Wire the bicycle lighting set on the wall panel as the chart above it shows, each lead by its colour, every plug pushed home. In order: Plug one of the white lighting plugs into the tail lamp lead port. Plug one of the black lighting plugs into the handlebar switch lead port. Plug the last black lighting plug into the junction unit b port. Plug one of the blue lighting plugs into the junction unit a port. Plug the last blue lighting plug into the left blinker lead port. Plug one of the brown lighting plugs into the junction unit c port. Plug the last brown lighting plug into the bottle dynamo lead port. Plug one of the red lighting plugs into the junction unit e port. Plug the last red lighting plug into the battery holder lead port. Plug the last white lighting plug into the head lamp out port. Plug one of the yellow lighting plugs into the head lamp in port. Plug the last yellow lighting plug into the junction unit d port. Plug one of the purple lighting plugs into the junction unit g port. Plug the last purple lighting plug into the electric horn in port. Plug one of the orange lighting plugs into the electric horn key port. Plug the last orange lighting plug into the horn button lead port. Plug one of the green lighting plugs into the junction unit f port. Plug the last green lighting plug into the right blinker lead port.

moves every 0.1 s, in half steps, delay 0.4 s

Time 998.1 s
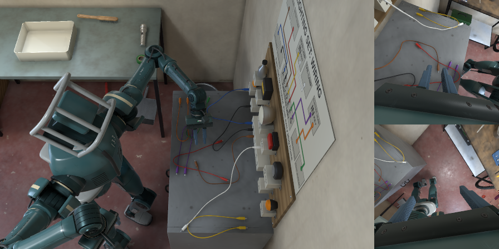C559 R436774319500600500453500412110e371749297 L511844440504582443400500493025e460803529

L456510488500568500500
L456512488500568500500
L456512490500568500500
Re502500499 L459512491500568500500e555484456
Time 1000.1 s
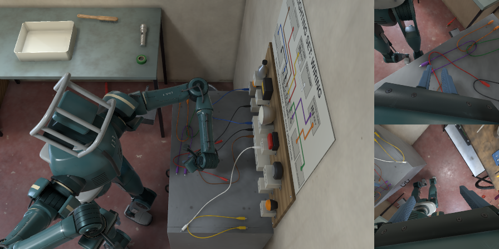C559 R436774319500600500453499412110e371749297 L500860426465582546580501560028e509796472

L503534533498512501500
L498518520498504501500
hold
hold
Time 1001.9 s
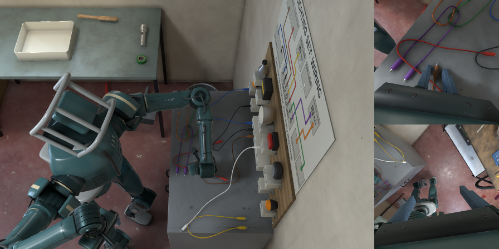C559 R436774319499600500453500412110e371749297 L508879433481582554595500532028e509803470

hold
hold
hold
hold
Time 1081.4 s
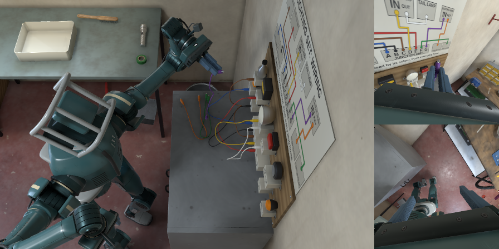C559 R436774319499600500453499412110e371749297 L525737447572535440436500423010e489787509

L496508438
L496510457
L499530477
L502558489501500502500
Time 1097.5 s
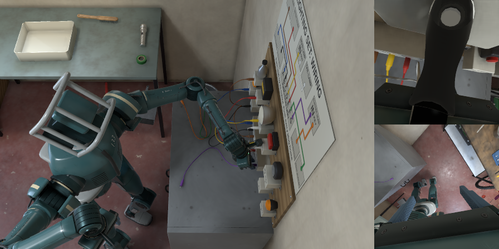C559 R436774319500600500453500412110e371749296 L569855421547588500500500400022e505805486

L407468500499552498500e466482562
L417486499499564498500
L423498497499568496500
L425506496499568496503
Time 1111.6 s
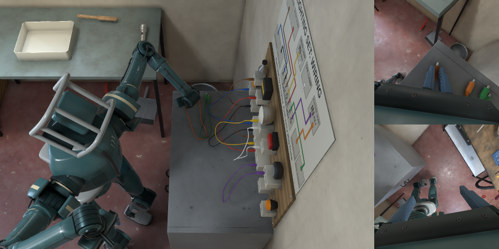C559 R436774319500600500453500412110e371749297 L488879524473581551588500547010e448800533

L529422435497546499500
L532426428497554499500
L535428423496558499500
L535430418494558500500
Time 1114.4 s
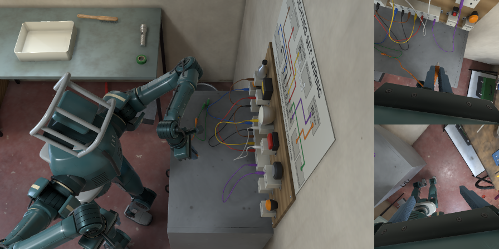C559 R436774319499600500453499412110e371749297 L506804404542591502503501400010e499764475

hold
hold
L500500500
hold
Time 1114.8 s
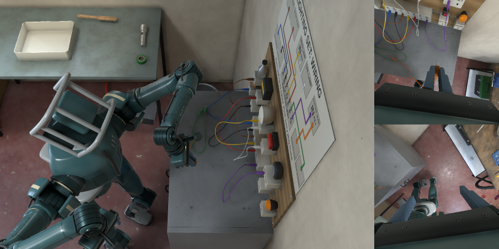C559 R436774319499600500453499412110e371749297 L504800396543590501500501400010e499760468

hold
hold
hold
hold
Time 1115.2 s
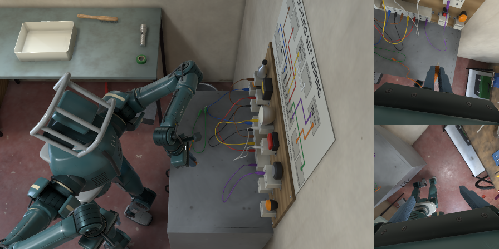C559 R436774319500600500453500412110e371749297 L504800396543590500500501400010e499761468

hold
hold
hold
hold
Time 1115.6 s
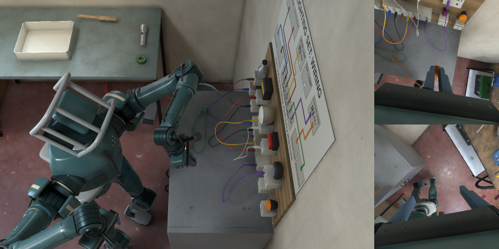C559 R436774319500600500453500412110e371749297 L504800396543590500500501400010e499760467

hold
hold
hold
hold
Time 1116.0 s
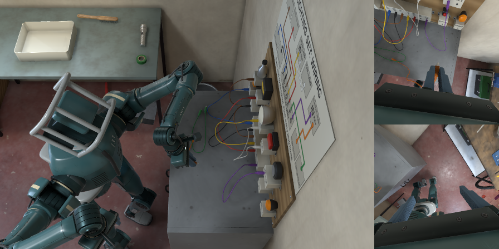C559 R436774319500600500453500412110e371749297 L504800396543590500500501400010e499760467

hold
hold
hold
hold
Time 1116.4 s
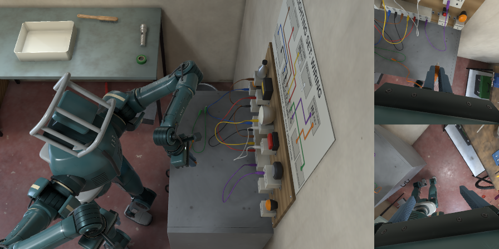C559 R436774319500600500453500412110e371749297 L504800396543590500500501400010e499760467

hold
hold
hold
hold
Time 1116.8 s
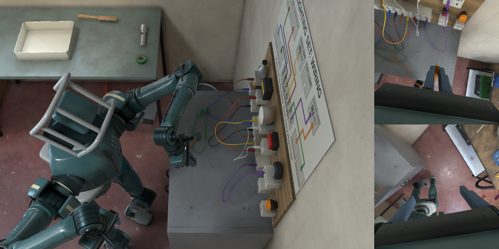C559 R436774319500600500453500412110e371749297 L504800396543590500500501400010e499760467

hold
hold
L500498481
L499496460499500498500
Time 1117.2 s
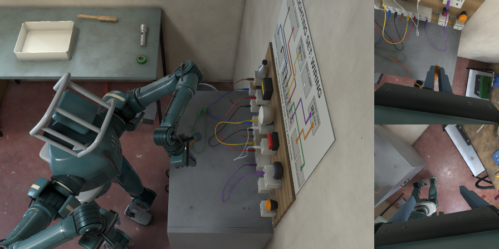C559 R436774319500600500453500412110e371749297 L504800396543590500500501400010e499760467

L498492437
L496492421499500496500
L502492413498500494500
L510494412498500494500
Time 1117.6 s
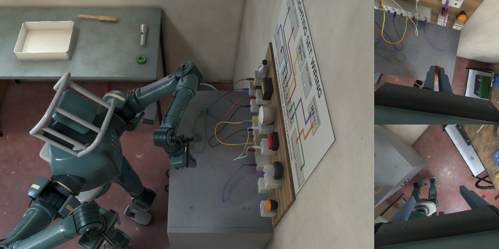C559 R436774319500600500453499412110e371749297 L504800394543590500500501400010e499760466

L523498414498500494500e485496425
L538504419500502494500e486502433
L558514446499502492500e497512459
L574522477499502490500e509520490
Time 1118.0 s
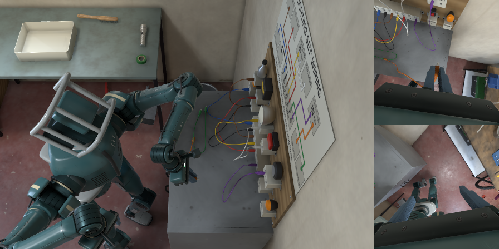C559 R436774319500600500453499412110e371749297 L505798377546589501500500400010e498758451

L582526510497500492500e518520521
L579526534497500492500
L574530544
L572532545500500494500
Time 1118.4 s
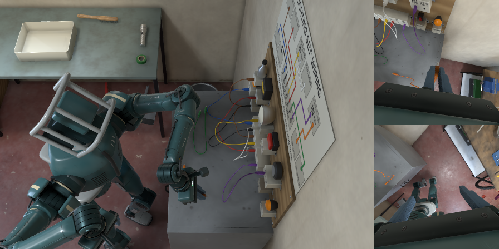C559 R436774319500600500453500412110e371749297 L514800364550587501500501400010e496759437

L571534546
L571536546501500496500
L571534546e513520544
L569536542499502498500
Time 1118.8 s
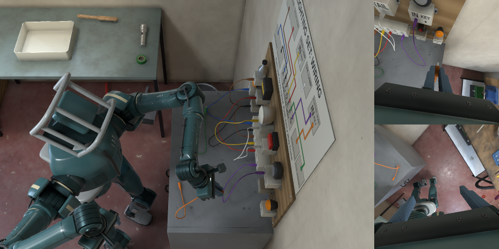C559 R436774319500600500453500412110e371749297 L531806371554584500500500400010e501763444

L570534533499502498500
L571534522499500498500
L563526512
L548518505
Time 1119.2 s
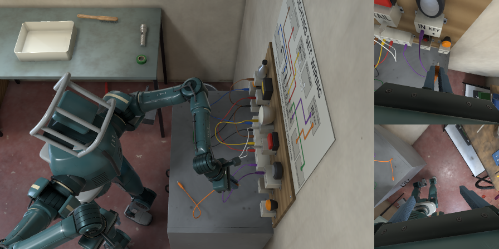C559 R436774319500600500453500412110e371749297 L547815382556583500500500400010e505770456

L530510500
L516506499
hold
hold
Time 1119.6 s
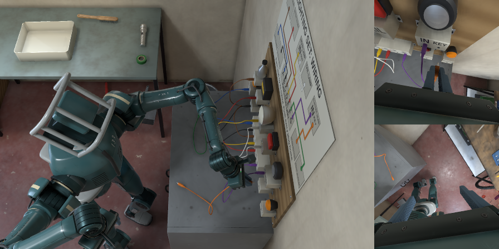C559 R436774319500600500453500412110e371749297 L560821386556583500500500400010e507775457

hold
hold
hold
hold
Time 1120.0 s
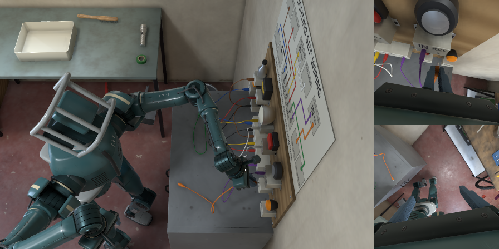C559 R436774319500600500453500412110e371749297 L562822386556583500500500400010e507776457

L498500501
hold
hold
hold
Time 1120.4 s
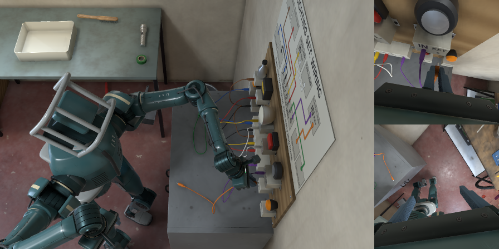C559 R436774319500600500453500412110e371749297 L562822386557583500500500400010e507776457

L511496502
L523494505
L525496504
L522498501
L521500499501500497500
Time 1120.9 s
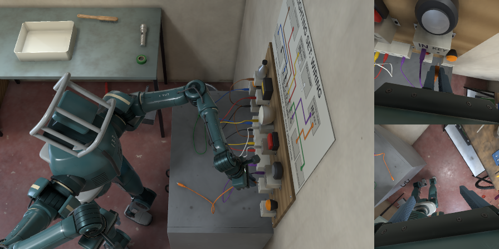C559 R436774319500600500453500412110e371749297 L562822386557582500500500400010e507776457

L523500499
L527500499
L531500498e500500487
hold
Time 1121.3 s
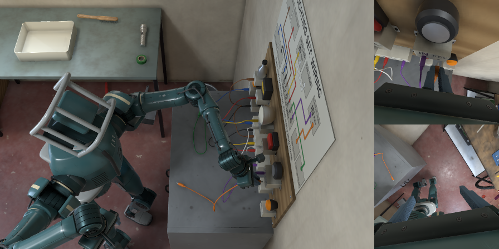C559 R436774319500600500453500412110e371749297 L567821387556583500500500400010e507777456

L521502499
L516500499
hold
hold
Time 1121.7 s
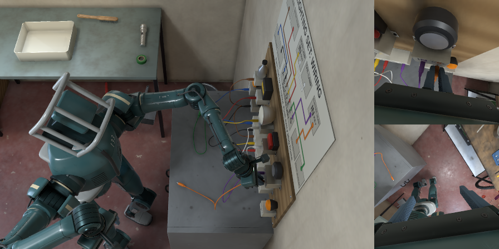C559 R435774319500600500453500412110e371749297 L570821387556583501500501400010e507777454

L508500499
L500500500497502497512
L498500501
L498500501499500498500
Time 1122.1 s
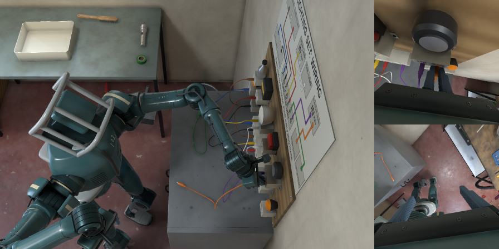C559 R436774319500600500453500412110e371749297 L570821387556583501500501400010e507777453

hold
L496498499
L479484501
L456466502500504500500
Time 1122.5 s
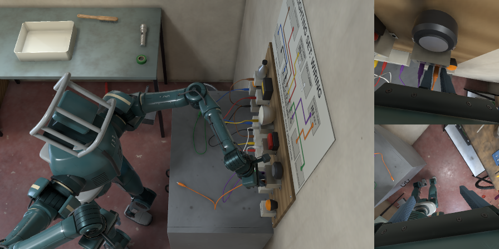C559 R436774319499600500453500412110e371749297 L571821387556583500500500400022e507777455

L425454502500518500500
L404456503500534500500e487470560
L404474503501550502500
L412492503501562502503
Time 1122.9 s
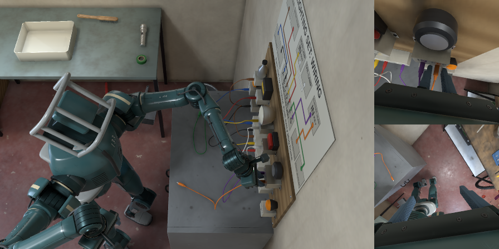C559 R436774319499600500453500412110e371749297 L568819387557582500500500400022e507775457

L420502502501568502500
L422504501501570502504
L422506501501570502500
L425508502500570500500e490524556
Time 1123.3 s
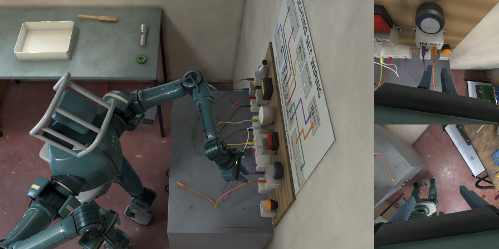C559 R436774319500600500453500412110e371749297 L549811387555582484472500404022e504772471

L432512506500570500500e489524548
L439516508501570502500e491530543
L446522508499570503500e493534536
L452526508498570501500
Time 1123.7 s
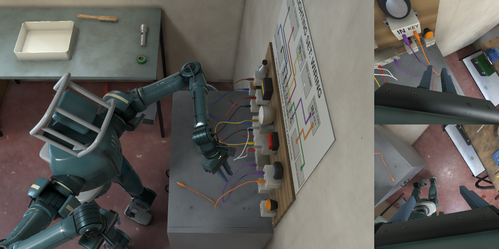C559 R436774319500600500453500412110e371749297 L535812387543582463434500425023e503776481

L453530512500568500500
L454530514500568500500
L455530516500570500500
L456530515500570500500
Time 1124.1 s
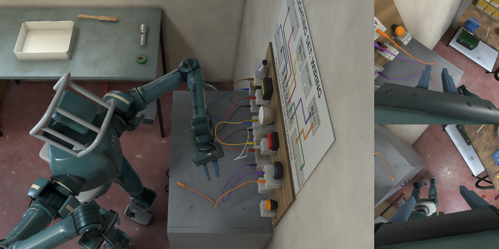C559 R436774319500600500453500412110e371749297 L522815388519582446406500467026e501782490

L457532517500570500500e508514487
L460534518500570500500
L465540520499568498500
L469548521499568498500
